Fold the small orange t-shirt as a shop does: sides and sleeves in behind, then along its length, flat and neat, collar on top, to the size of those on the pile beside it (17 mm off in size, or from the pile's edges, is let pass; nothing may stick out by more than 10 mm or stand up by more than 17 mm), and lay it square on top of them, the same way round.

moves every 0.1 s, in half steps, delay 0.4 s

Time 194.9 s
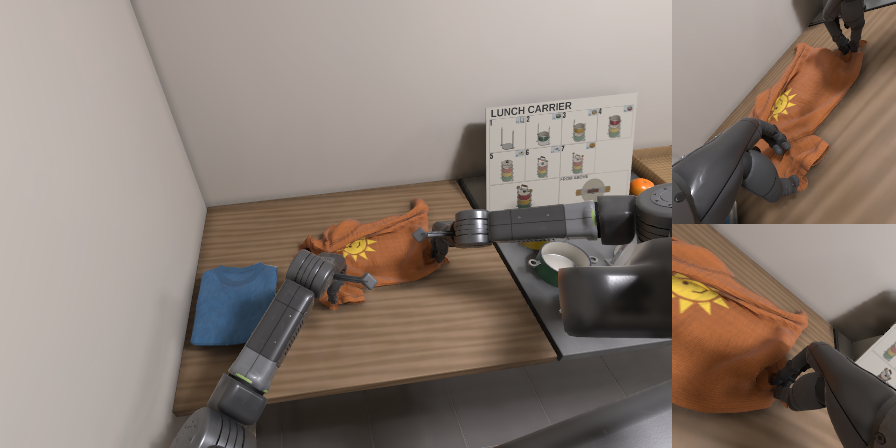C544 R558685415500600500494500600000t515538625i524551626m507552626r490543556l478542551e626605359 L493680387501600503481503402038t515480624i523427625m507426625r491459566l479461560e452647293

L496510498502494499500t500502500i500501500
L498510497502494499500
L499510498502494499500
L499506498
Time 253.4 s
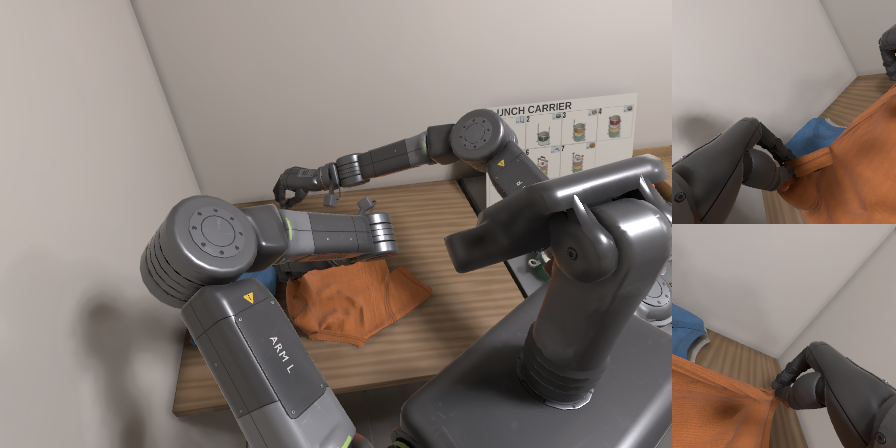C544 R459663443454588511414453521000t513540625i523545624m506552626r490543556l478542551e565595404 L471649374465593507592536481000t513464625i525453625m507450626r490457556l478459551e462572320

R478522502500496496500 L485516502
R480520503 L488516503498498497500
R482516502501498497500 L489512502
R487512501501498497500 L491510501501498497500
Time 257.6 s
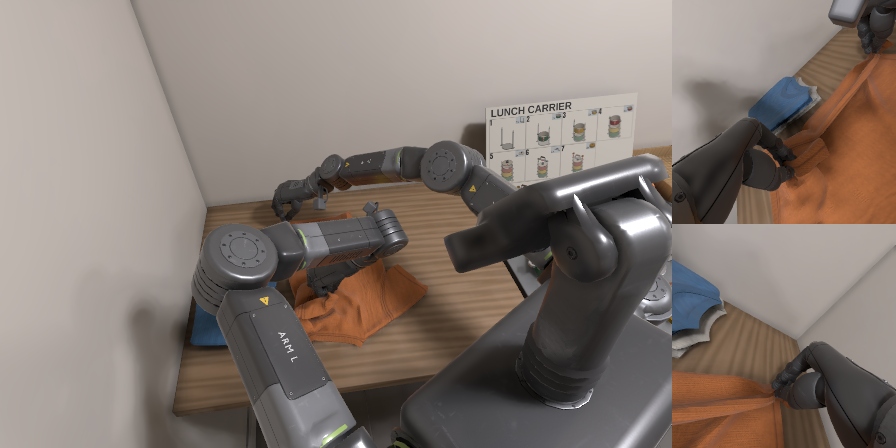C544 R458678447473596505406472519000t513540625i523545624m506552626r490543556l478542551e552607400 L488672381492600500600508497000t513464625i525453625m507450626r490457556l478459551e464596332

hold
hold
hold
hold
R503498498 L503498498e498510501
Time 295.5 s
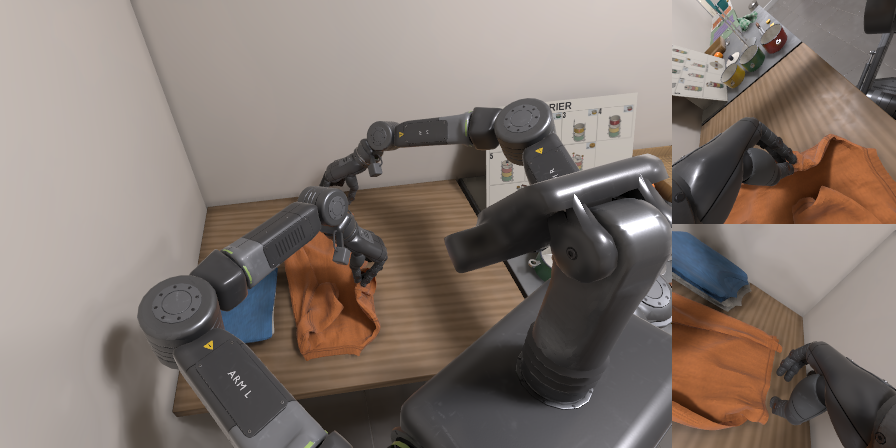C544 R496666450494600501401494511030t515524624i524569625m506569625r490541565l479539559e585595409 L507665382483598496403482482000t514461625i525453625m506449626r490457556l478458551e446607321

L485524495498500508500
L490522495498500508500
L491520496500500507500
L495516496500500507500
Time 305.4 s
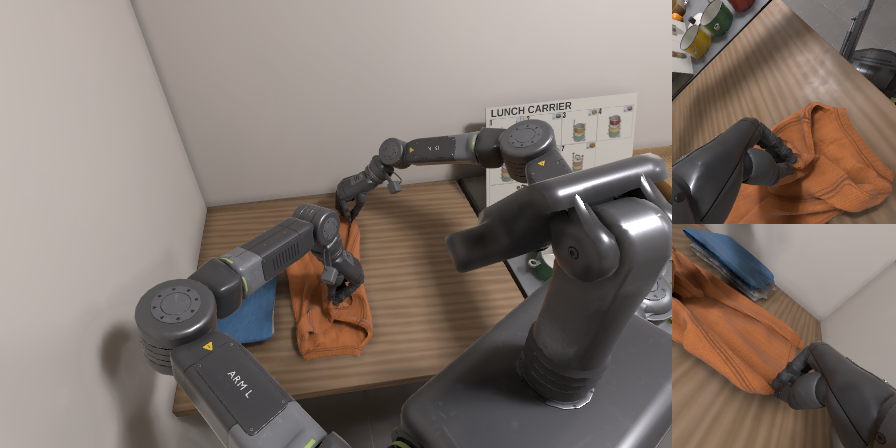C544 R502679448489599500401489494000t514539625i524548625m504549625r489543556l478542551e591607412 L493678380464593494408463483000t514461625i525453625m506449626r490457556l478458551e445608320

R480502494501500509500
R482504494500500507500
R486504497499500506500
R491504496
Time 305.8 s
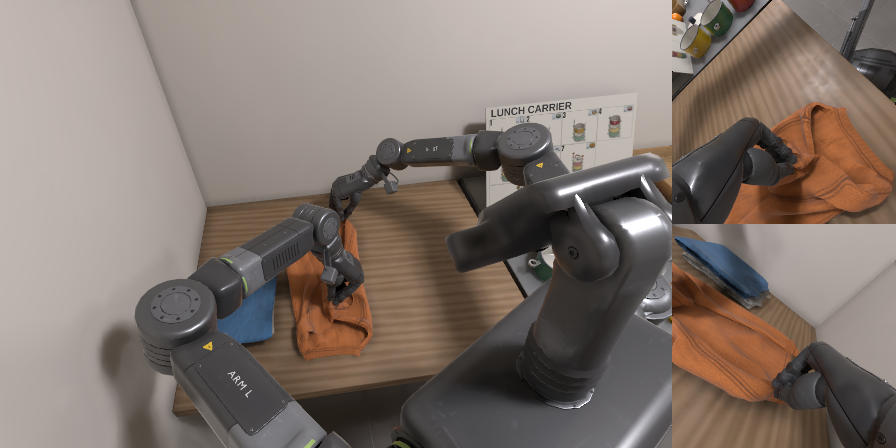C544 R498678448484599499402484494000t514539625i524548625m504549625r489543556l478542551e590609412 L493678380464593494408463483000t514461625i525453625m506449626r490457556l478458551e445608320

hold
R498498497501500502500
hold
hold
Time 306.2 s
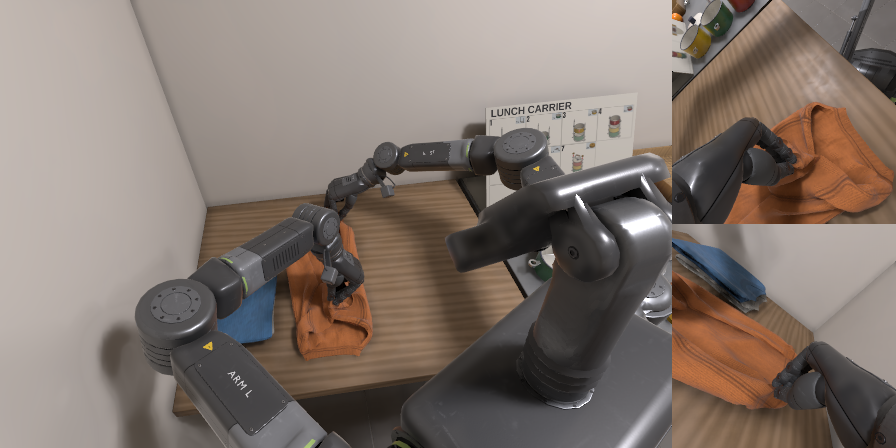C544 R494679447478598498403478494000t514539625i524548625m504549625r489543556l478542551e589612412 L493678380464593494408463483000t514461625i525453625m506449626r490457556l478458551e445608320

R498496497
R493498497
R491498496 L496500498501500497500
R489498497 L496502498500500496500
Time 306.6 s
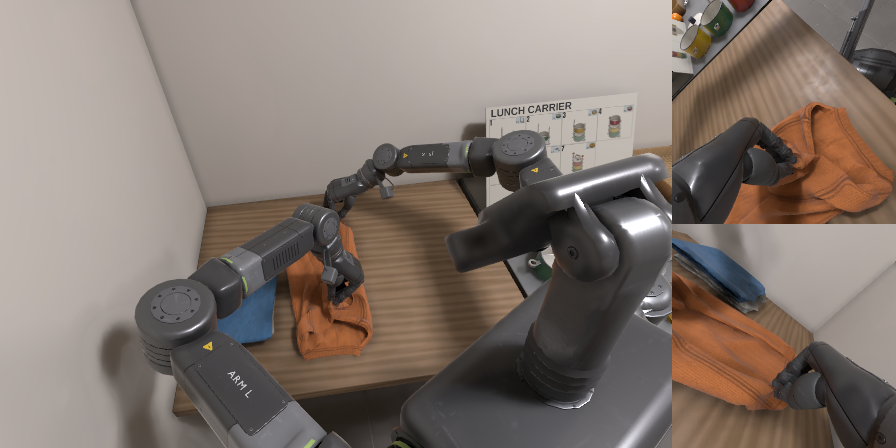C544 R493679447477597499403477494000t514539625i524548625m504549625r489543556l478542551e589613412 L493678380464593494408463483000t514461625i525453625m506449626r490457556l478458551e445608320

R487498498 L493502497500500493500
R487500498 L495502496502500492500
R487502498501500497500 L493504497502500492500
R490504499 L495504496501500490500
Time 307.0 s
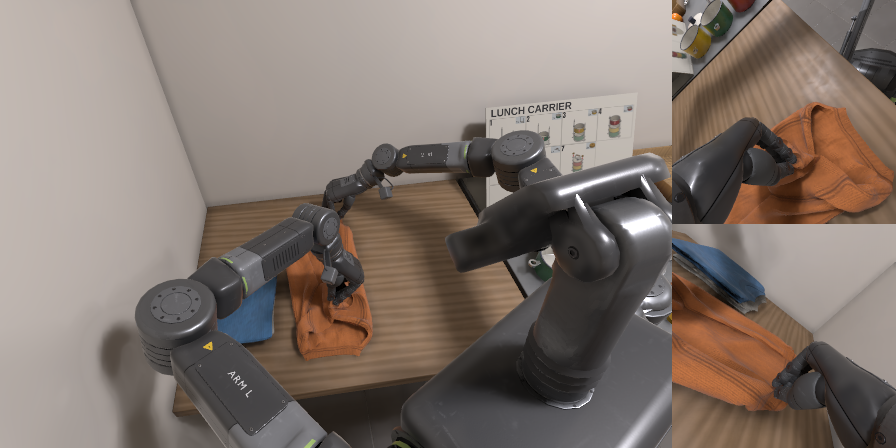C544 R492679447477597499403477494000t514539625i524548625m504549625r489543556l478542551e588613412 L493678380464593494408464483000t514461625i525453625m506449626r490457556l478458551e445608319

R492506498501500497500 L496502498501500490500
R494508499 L498502497502500492500
hold
hold
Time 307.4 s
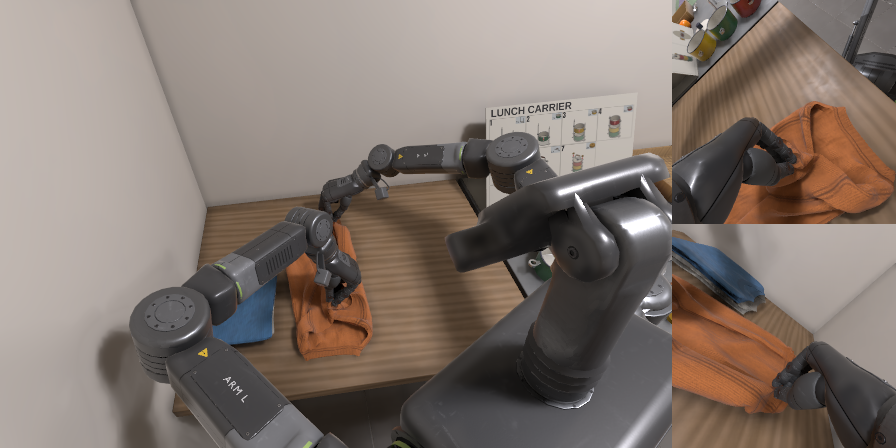C544 R490680447478597499403478494000t514539625i524548625m504549625r489543556l478542551e585614412 L492679380469595494407468483000t514461625i525453625m506449626r490457556l478458551e443610318

hold
hold
L498498497
R498498497501500497500t503518493i498495498m501495497r500499501l501499501 L496498498t503481493i497505498m500507495r500500502l501501501
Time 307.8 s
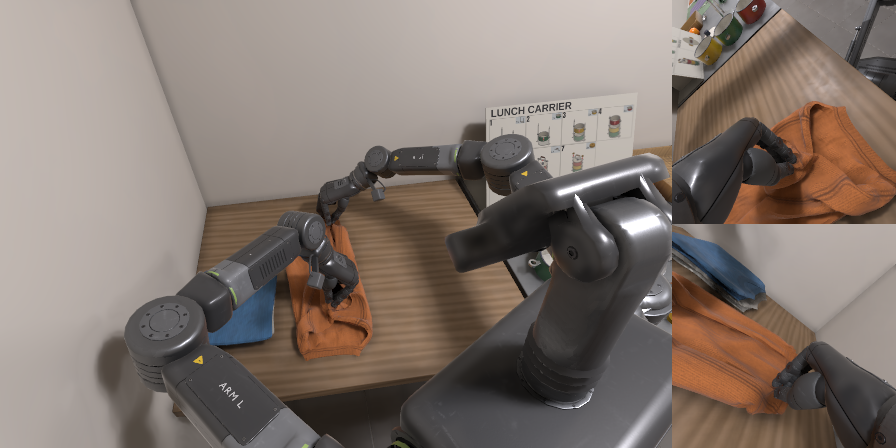C544 R489681448479598499402479494000t514539625i524548625m504549625r489543556l478542551e583615412 L492680380474596495405473483000t514461625i525453625m506449626r490457556l478458551e442612316

R495498496t502503497i501509501m502507499r501498505l501498505 L493498497t502497497i500493501m501495498r500502506l501503503
R492496495t501489499i501517501m502517500r500499506 L493498497499498503500t501511499i501483501m501485499r500504507l501502507
R493496497t501486499i501519500m501518500r500498508l501498507 L493498497t501515499i501481500m500484499r500502507l500501504e501490502
R495496496t500485500i500516498m500514501 L493498497500500504500t501516500i500483499l500500503
R495496496t500493500i500508499m500506500 L493498497500500504500t500507500i499492499m500495500r500499503l500500502
R493494497m500501500r500500502 L493496497499500506500i499498500
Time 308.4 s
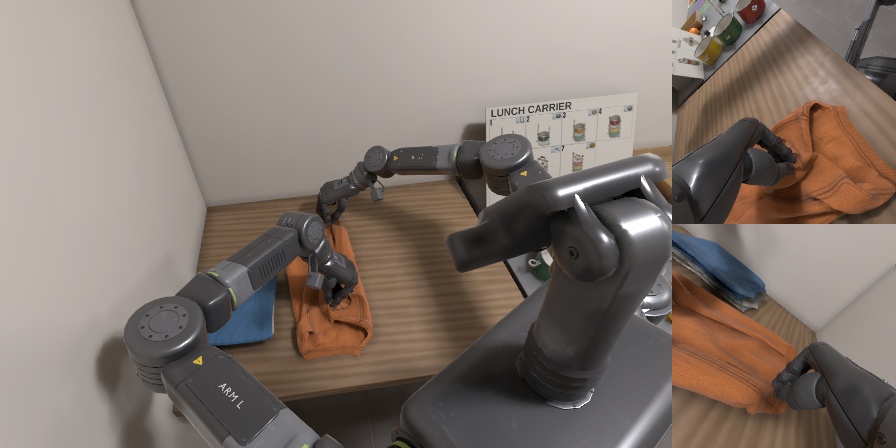C544 R488681447480598499402480494000t514539625i523549625m505551625r490542557l478541552e582614411 L491680380474596495405473483000t514460625i524451625m506447626r490458558l479459552e442612316

R493492497501502502500i500499500 L491494496498500508500l500500502
R492488495 L488490496499500510500
R493484497499502503500 L488488496499500510500
R493482497499502503500 L492486495498500508500
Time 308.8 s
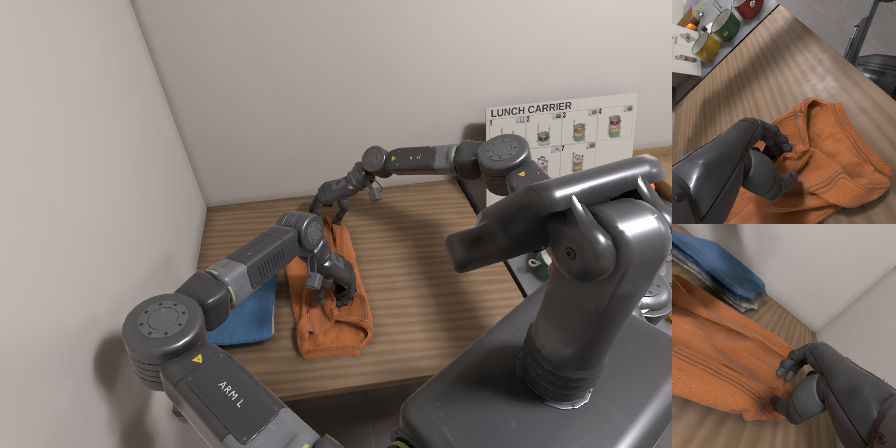C544 R487681447480598499402480494029t515525624i524569625m506569625r490540565l479539559e581614411 L490680379471596495406471482029t515475624i525431625m506431625r490460565l479460557e442610316

R495480496499504503500 L496484498499500506500
R499478494499504503500 L497480499
R501472494499506503500 L498476501
R503466493500508504500 L501472502500498500500
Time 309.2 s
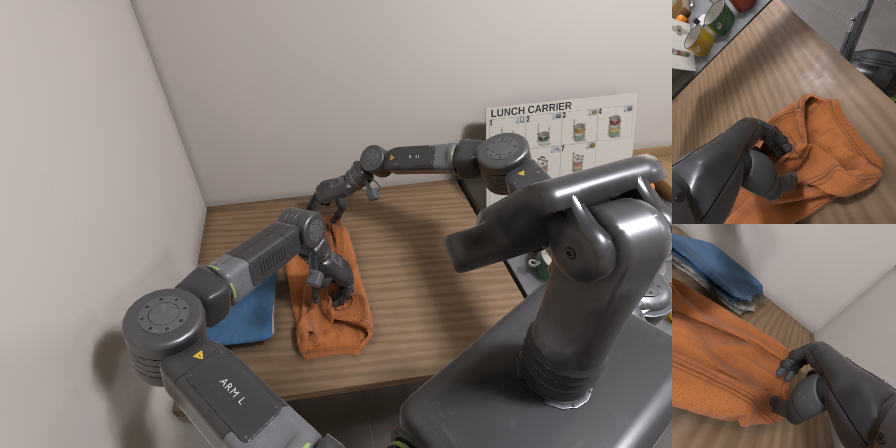C544 R486680447479598499402479495028t515525624i524568625m506568625r490540566l479539559e581613411 L488679379467594494408466483028t515475624i524431625m506431625r490460566l478460559e442608316

R503460489500510504500 L500468504500496500500
R504456488501512506500 L501464506500496500500
R505450485501516506500 L503460508501494502500
R507448484501516506500 L505458509500494500500
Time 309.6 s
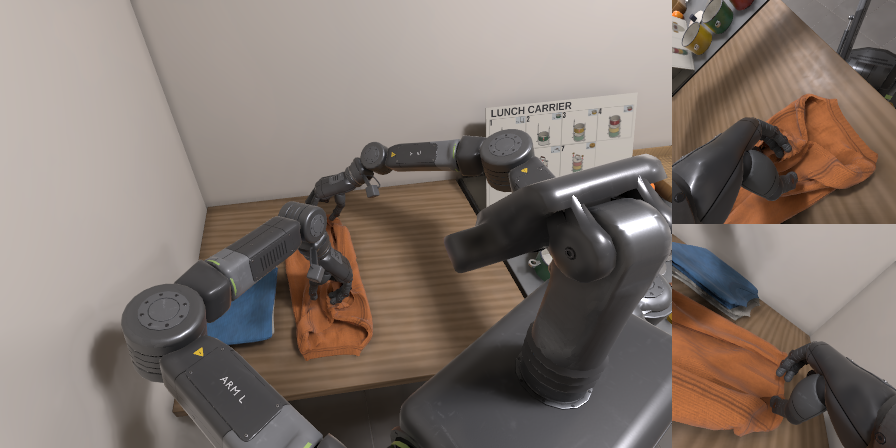C544 R485677447477597499403477497028t515525624i524568625m506568625r490540566l479539559e582611411 L487676379464593493409463483028t515475624i524432625m506431625r490460566l478460559e443606317

R508442483501518506500 L506454510500494500500e511476507
R508442483501518506500 L506454510500494500500e514470508
R506458487500512504500 L504466507e510480505
hold
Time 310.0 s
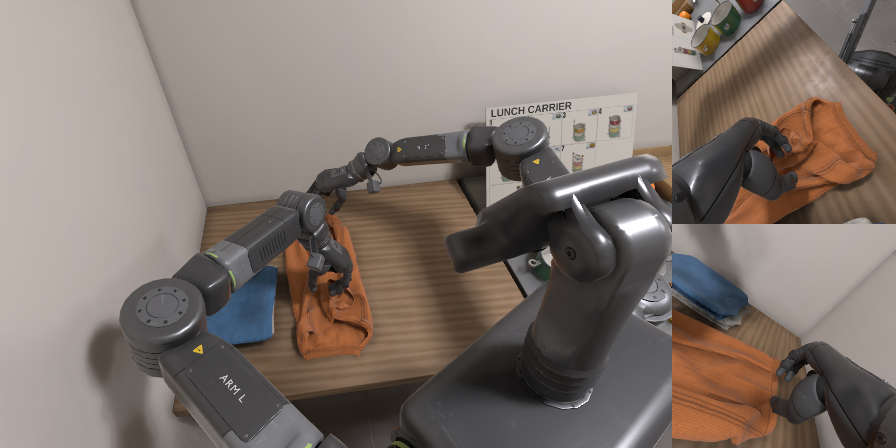C544 R486668445473596502404473505028t515525624i524568625m506568625r490540566l479539559e587604411 L487669381464593492409463480028t515475624i524432625m506431625r490460566l478460559e444603317

hold
hold
R499498498500500500500
L508502497501500502500
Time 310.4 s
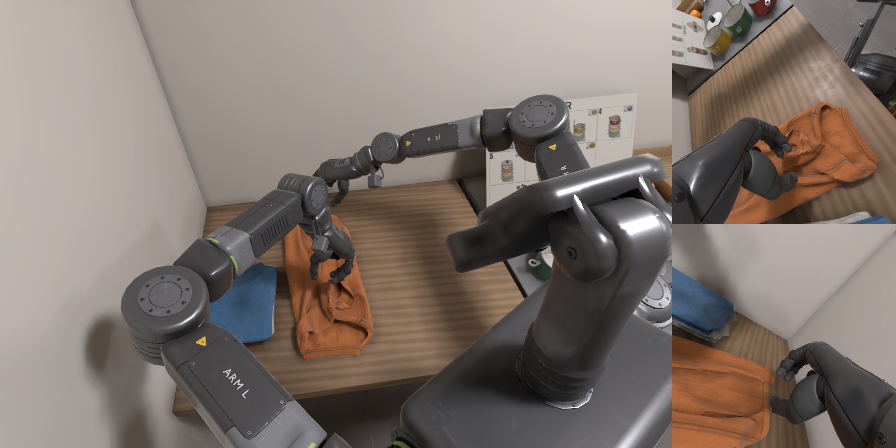C544 R487659443470595505406470515028t515525624i524568625m506568625r490540566l479539559e591593409 L488662383464593491410463477028t515475624i524432625m506431625r490460566l478460559e446598318

L520512497500504507500
L529520498497506511500
L532524499498506513500
L529524498497506511500
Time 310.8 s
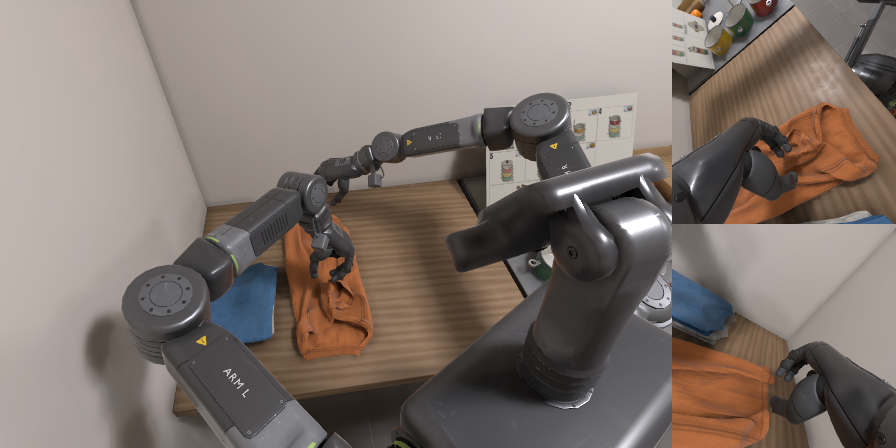C544 R487658443470595505406470516028t515525624i524568625m506568625r490540566l479539559e591593409 L488661383464593490410463477028t515475624i524432625m506431625r490460566l478460559e446599318

L527524498499506510500
L521524496498504508500
L520524497500502507500
L512524497499502506500
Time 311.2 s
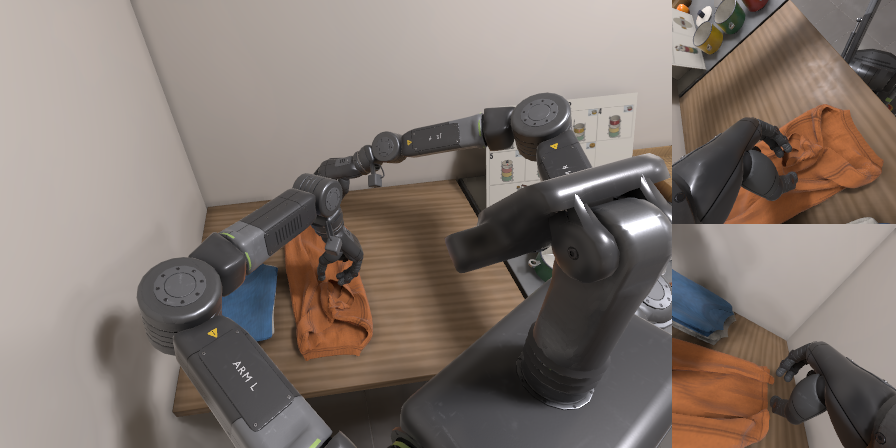C544 R487658443470595505406469516028t515525624i524568625m506568625r490540566l479539559e591593409 L493664383458590491412457480028t515475624i524432625m506431625r490460566l478460559e449599322

L509522499
L503524498e507508507
L502528496
L500530496
